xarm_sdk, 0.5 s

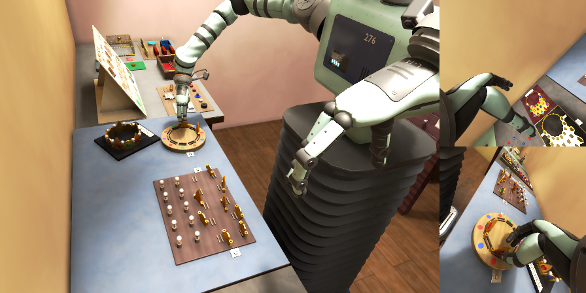R 384 -376 65, -1 0 -100, 46 89 0, 21, tips 12 23 104, 21 56 106, 6 56 105. L 420 371 462, 0 0 -100, -100 0 0, 81, tips 13 10 103, 18 -89 104, 3 -90 105. Base. Camera 615 533 651, -31 -73 -61, -94 34 6
right.set_servo_cartesian([384.0, -376.4, 64.6, -179.9, -0.5, 152.6])
right.set_gripper_position(221)
right.move_thumb(12.5, 22.6, 104.3)
right.move_index(20.6, 56.1, 105.7)
right.move_middle(5.9, 56.3, 104.6)
left.set_servo_cartesian([420.0, 371.4, 462.3, -179.9, 0.0, -90.0])
left.set_gripper_position(850)
left.move_thumb(12.7, 10.3, 103.3)
left.move_index(17.8, -89.0, 104.3)
left.move_middle(3.5, -89.5, 105.3)
base.move(0.0, 0.0, 0.0)

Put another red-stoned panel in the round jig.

right.set_servo_cartesian([377.7, -319.5, 96.5, -179.6, -0.4, 140.1])
right.set_gripper_position(240)
right.move_thumb(12.6, 22.5, 104.3)
right.move_index(20.6, 57.2, 105.7)
right.move_middle(5.9, 56.9, 104.6)
left.set_servo_cartesian([419.7, 372.1, 462.2, -180.0, -0.1, -90.0])
base.move(0.1, 0.1, 0.0)
